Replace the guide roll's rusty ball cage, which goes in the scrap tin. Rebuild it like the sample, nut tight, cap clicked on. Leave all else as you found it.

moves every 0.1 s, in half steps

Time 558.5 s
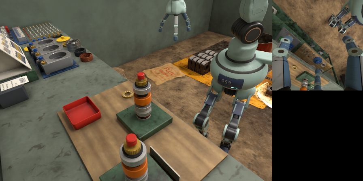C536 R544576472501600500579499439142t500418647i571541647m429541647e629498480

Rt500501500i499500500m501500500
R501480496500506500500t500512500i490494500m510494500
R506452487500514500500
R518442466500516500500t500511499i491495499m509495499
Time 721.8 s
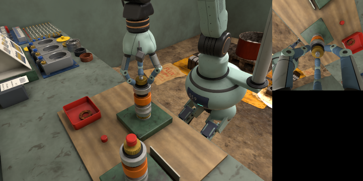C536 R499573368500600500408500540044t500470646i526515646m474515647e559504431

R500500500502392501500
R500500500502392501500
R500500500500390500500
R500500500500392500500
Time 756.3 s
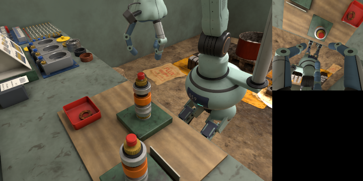C536 R509552374500600500453500588069t500457647i537521646m463521647e566500438

R565482545
R557486538
R545488530
R524494517
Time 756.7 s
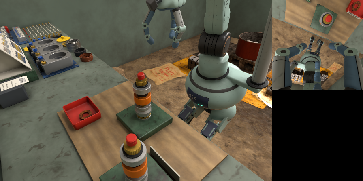C536 R521549383500600500453500588070t500457647i537521646m463521647e576496449

hold
R500500500
hold
hold
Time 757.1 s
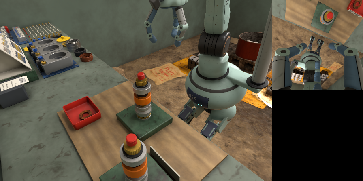C536 R522549383501600500453500588070t500457647i537521646m463521647e576496450

hold
hold
hold
hold
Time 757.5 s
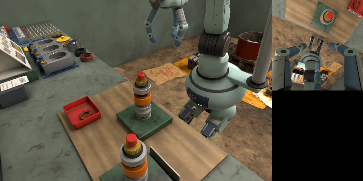C536 R522549383501600500453500588070t500457647i537521646m463521647e576496450

hold
hold
hold
hold
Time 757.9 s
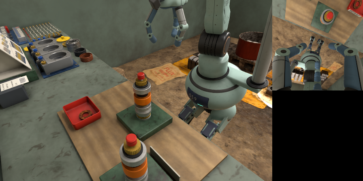C536 R522549383501600500453500588070t500457647i537521646m463521647e576496450

done
